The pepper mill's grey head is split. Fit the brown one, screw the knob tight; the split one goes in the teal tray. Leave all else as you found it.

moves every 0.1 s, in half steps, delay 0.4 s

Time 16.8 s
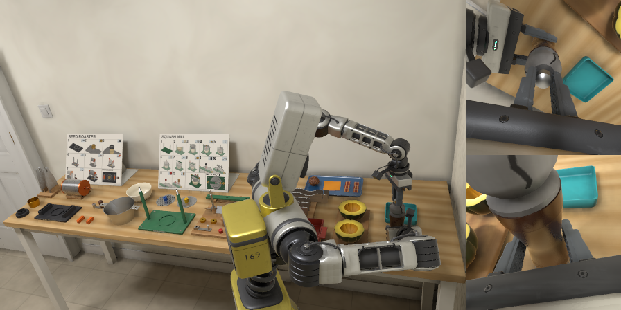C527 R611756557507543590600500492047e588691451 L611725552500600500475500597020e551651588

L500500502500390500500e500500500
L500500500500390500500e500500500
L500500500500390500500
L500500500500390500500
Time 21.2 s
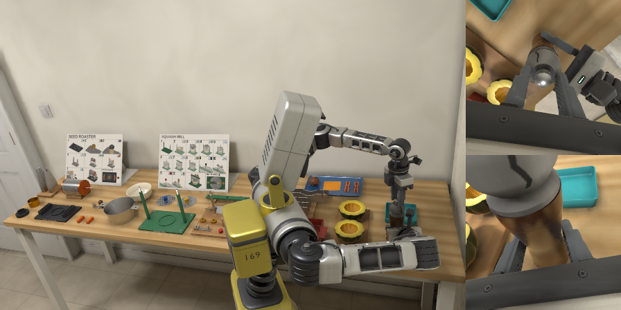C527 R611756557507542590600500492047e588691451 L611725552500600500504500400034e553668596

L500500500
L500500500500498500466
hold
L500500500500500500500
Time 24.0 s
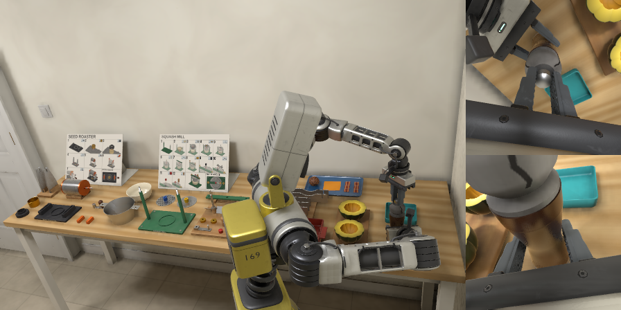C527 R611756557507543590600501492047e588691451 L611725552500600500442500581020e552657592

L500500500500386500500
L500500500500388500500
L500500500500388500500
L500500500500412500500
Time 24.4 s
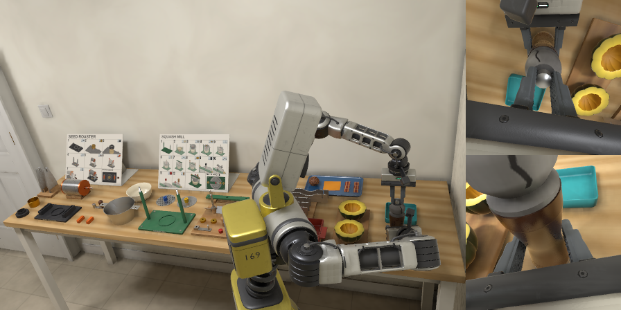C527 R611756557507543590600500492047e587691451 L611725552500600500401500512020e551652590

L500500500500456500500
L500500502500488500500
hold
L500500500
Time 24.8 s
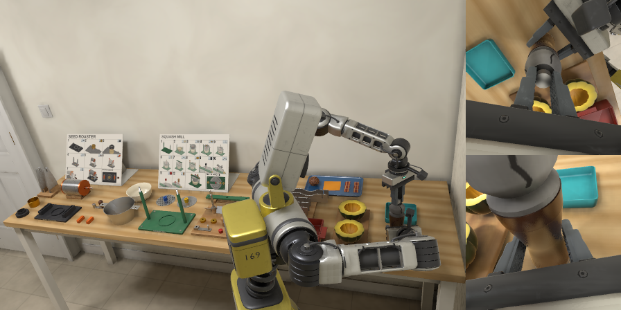C527 R611756557507542590600500492047e588691451 L611725552500600500420500440020e551649587

L500500500500500500514
hold
hold
hold
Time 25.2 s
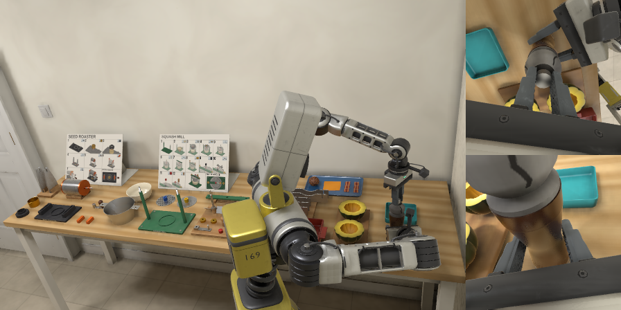C527 R611756557507543590600500492047e588691451 L611725552500600500424500435020e551649587

L500500500500526500500
L500500500500570500500
L500500500500600500500
L500500500500610500500e502514510
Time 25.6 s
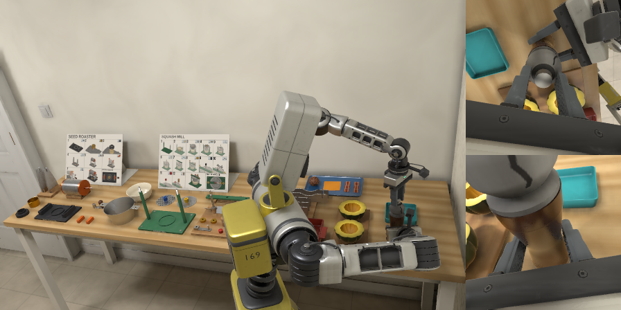C527 R611756557507542590600500492047e588691451 L611725552500600500424500435034e551649587

L500500500500614500500
L500500500502614500500
L500502502500612500500
L500500500500612500500
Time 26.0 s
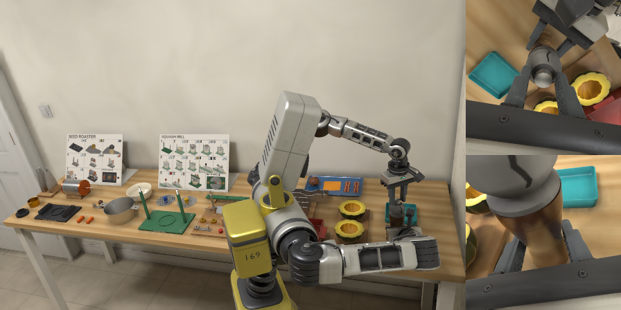C527 R611756557507542590600500492047e588691451 L611725552500600500400500494034e551652589

L500500500500614500500
L498500500500614500500
L500500500500612500500e499510506
L500500500500612500500
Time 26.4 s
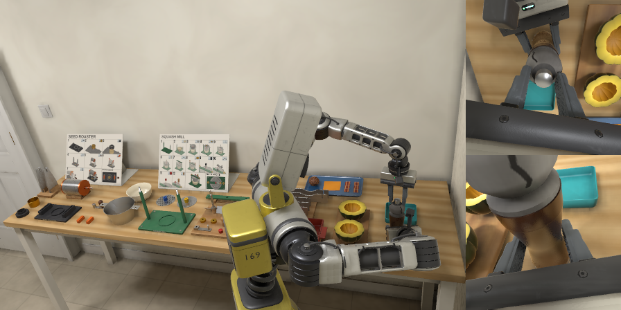C527 R611756557507542590600500492047e588691451 L611725553500600500428500570034e552656592

L500500498500614500500
L500500500500614500500
L500500500500614500500
L500500500500612500500e501508504
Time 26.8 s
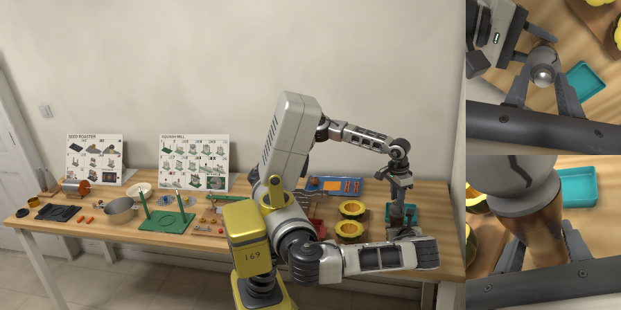C527 R611756557507542590600500492047e587691451 L611724552500600500504500600034e552659593

L500500502500612500500
L500500500500614500500
L500502500500614500500
L500500500500612500500
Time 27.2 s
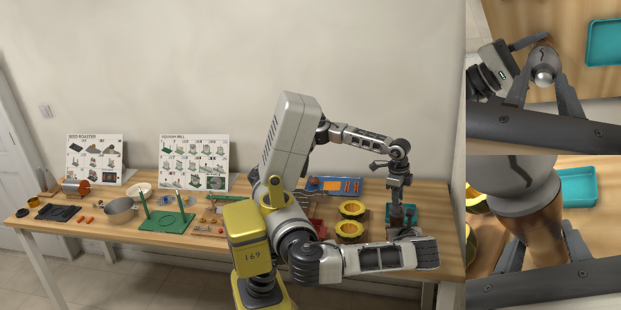C527 R611756557507542590600500492047e588691451 L611725552500600500577500564034e552662594

L498500500500612500500
L500500500500614500500e500502500
L500500500500614500500
L500498500500614500500
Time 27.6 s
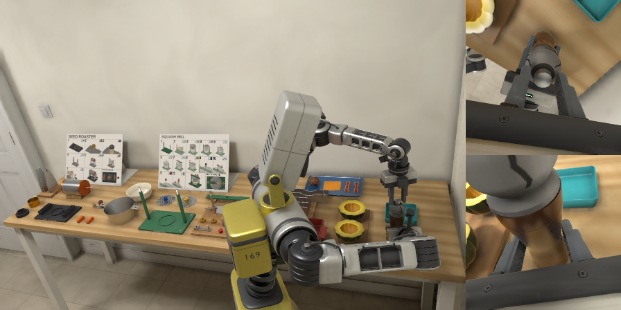C527 R611756557507542590600500492047e587691451 L611725553500600500599500486034e553665595

L500500500500612500500
L500502500502612500500
L500500500502588500500
L500500500500544500500
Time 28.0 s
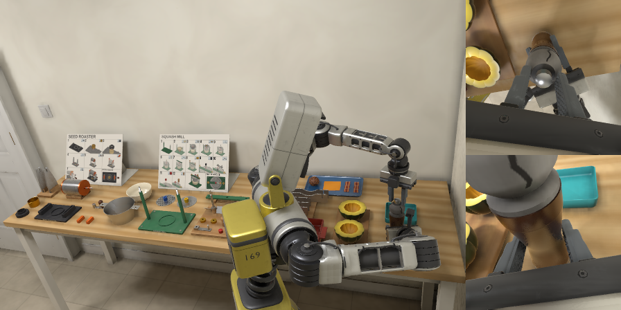C527 R611756557507542590600500492047e588691451 L611724553500600500556500417034e553666596

hold
hold
L500500500500500500466
hold
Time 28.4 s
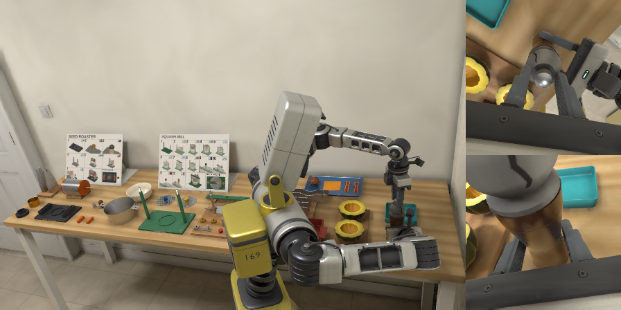C527 R611756557507542590600500492047e588691451 L611725553501600500498500400034e553668596

hold
hold
L500500500500492500500
L500500500500454500500
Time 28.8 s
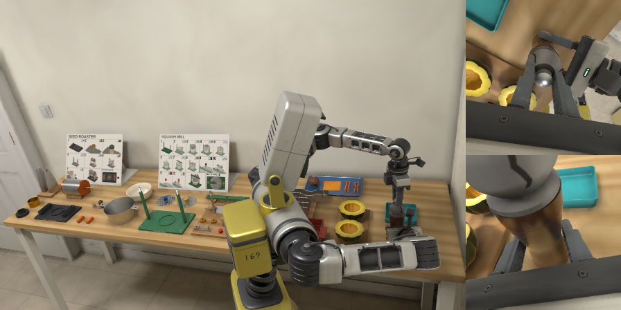C527 R611756557507542590600500492047e588691451 L611725553501600500498500400020e553668596

L500500500500412500500e498488498
L500500500500390500500
L500500500500386500500
L500500500500388500500
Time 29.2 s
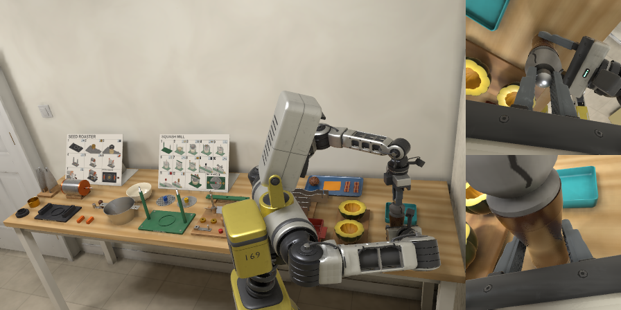C527 R611756557507542590600500492047e588691451 L611725553501600500512500401020e553668596

L500500500500388500500
L500500500500386500500e497484496
L500500500500386500500
L500500500500386500500
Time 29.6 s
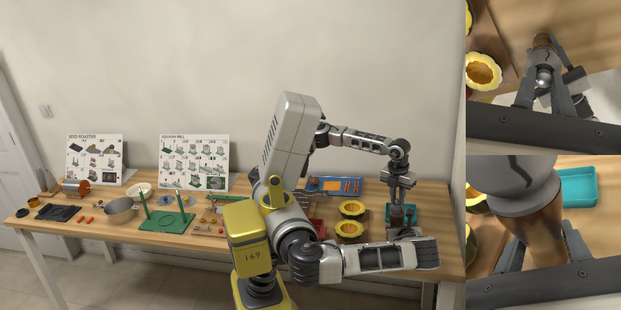C527 R611756557507542590600500492047e588691451 L611725552500600500580500441020e553666595

L500500500500388500500
L500500500500388498500
L500500500500386498500e497484496
L500500500500386500500
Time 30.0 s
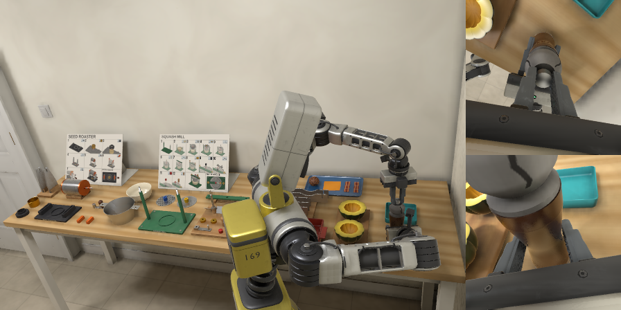C527 R611756557507542590600500492047e587691451 L611725552500600500598500520020e553663595

L500500500500386500500
L500500500500386500500
L500500500500388498500
L500500500500388500500e497480493
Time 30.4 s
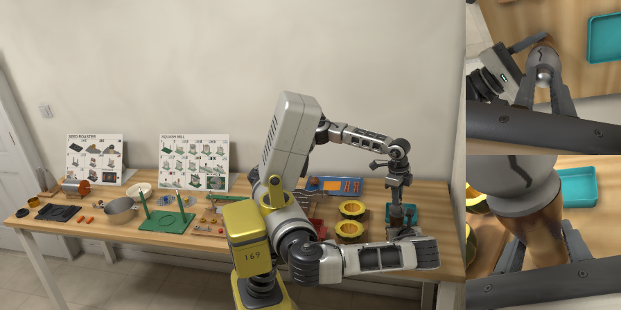C527 R611756557507542590600500492047e588691451 L611725552500600500551500586020e552661594

L500500500500386500500
L500500500500386500500
L500500500500388500500
L500500500500388500500
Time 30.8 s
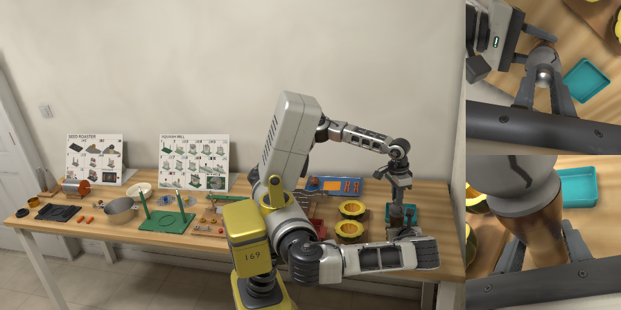C527 R611756557507542590600500492047e588691451 L611724552500600500470500596020e552658593

L500500500500386500500
L500500500500386500500e497478486
L500500500500386500500
L500500500500388500500
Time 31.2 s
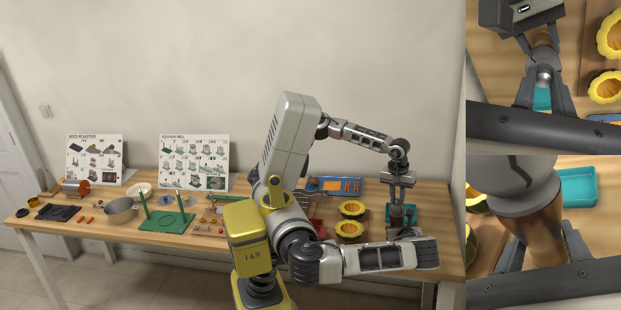C527 R611756557507542590600500492047e588691451 L611724552500600500409500542020e551655591

L500500500500396500500
L500500500500432500500
hold
hold
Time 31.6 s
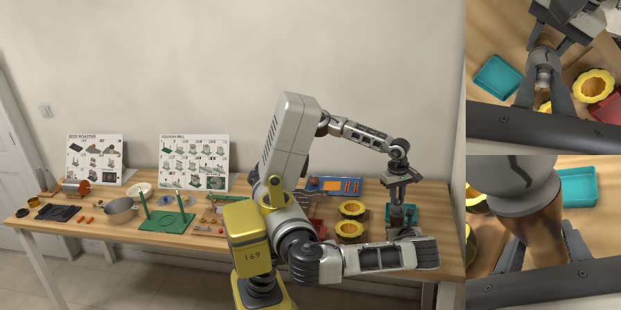C527 R611756557507542590600500492047e588691451 L611724552500600500408500461020e551650588

hold
L500500500500500500514
hold
hold
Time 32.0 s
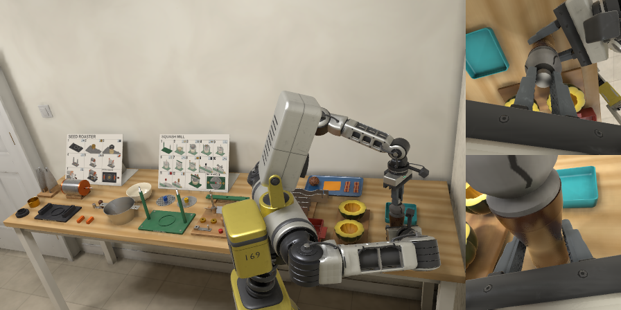C527 R611756557507542590600500492047e588691451 L611724552500600500424500435020e551649587

hold
L500500500500526500500
L500500500500570500500
L500500500500600500500
L500500500502610500500
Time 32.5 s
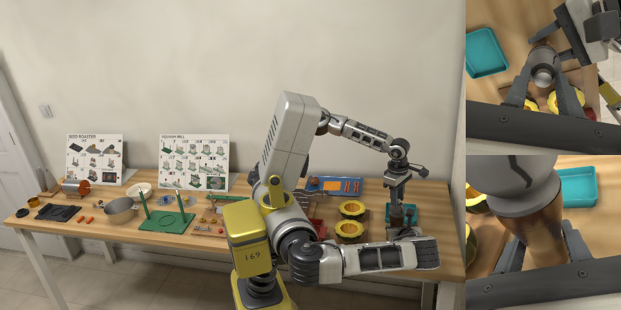C527 R611756557507542590600500492047e588691451 L611724552500600500424500435034e551649587

L500500500502614500500
L500500500500614500500e502514508
L500500502500614500500
L500500500500612500500
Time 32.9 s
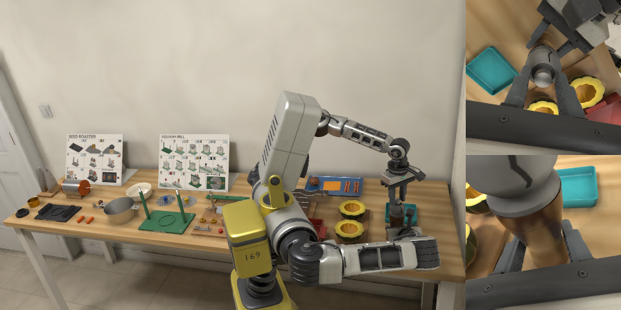C527 R611756557507542590600500492047e588691451 L611724552500600500401500483034e551652590

L500500500500612500500
L500500500500614500500
L500500500500614500500
L500500500502612500500e503510504
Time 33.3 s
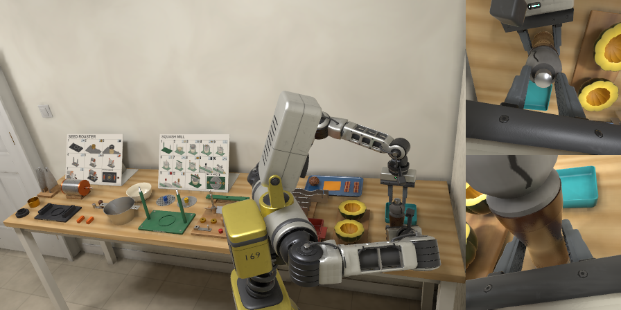C527 R611756557507542590600500492047e588691451 L611724553500600500422500562034e551656592

L500500500500612500500
L500500500500614500500
L500500500500614500500
L500500500500612500500
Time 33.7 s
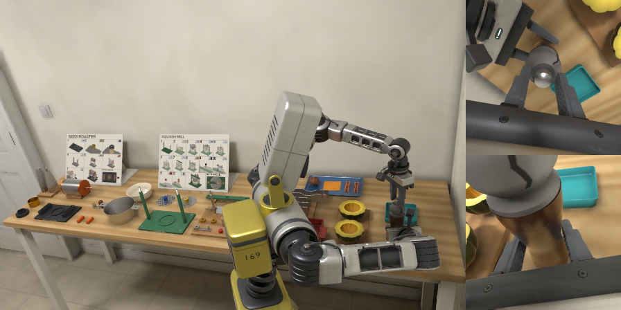C527 R611756557507542590600500492047e588691451 L611724552500600500494500600034e552659593

L500500500500612500500e500506502
L500502500500614500500
L500500500500614500500
L500500500500612500500
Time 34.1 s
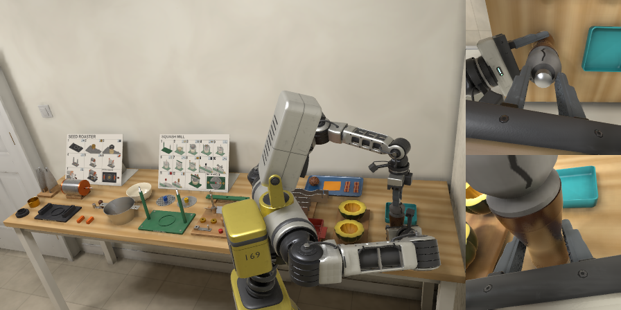C527 R611756557507542590600500492047e588691451 L611724552500600500570500572034e552663595

L500500500500612500500
L500500500500614500500
L500500500500614500500e500506502
L500500500502614500500
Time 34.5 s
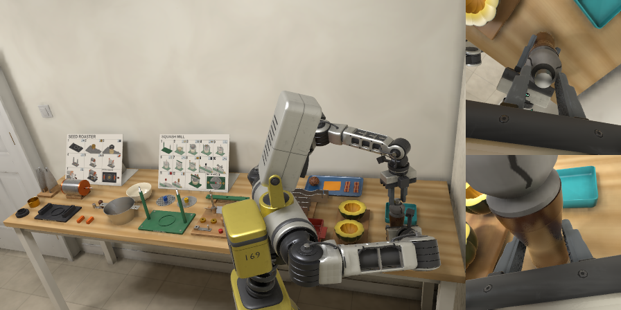C527 R611756557507542590600500492047e588691451 L611724553500600500600500496034e552665595

L500500500502612500500
L500500500500612500500
L500500500500588500500
L500500500500544500500
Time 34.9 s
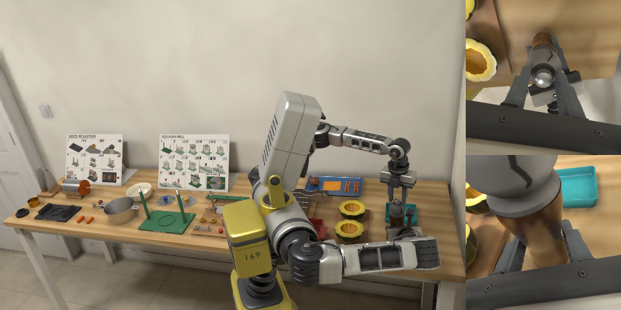C527 R611756557507542590600500492047e587691451 L611724553500600500564500423034e553667596

hold
hold
L500500500500500500466
hold
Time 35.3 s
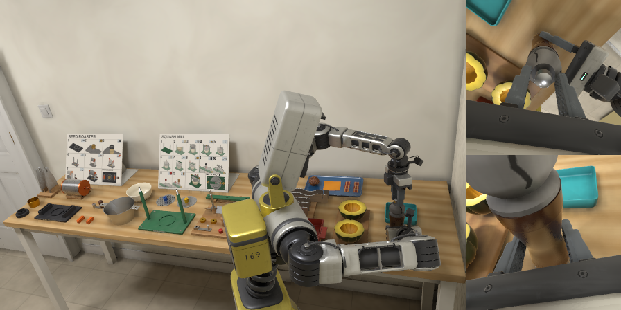C527 R611756557507542590600500492047e588691451 L611724552501600500500500400034e553669596

hold
hold
L500500500500492500500
L500500500500454500500e498488498
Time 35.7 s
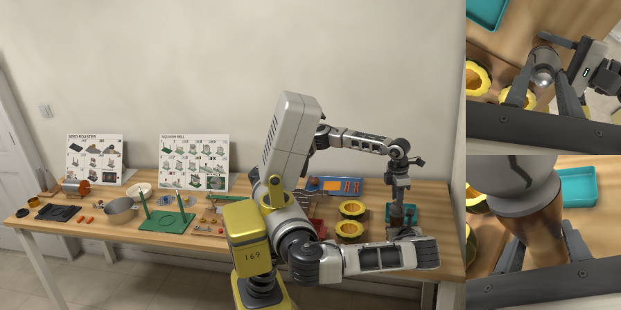C527 R611756557507542590600500492047e587691451 L611724552501600500498500400021e553669596

L500500500500412500500
L500500500500390500500
L500500500500386500500
L500500500500388500500
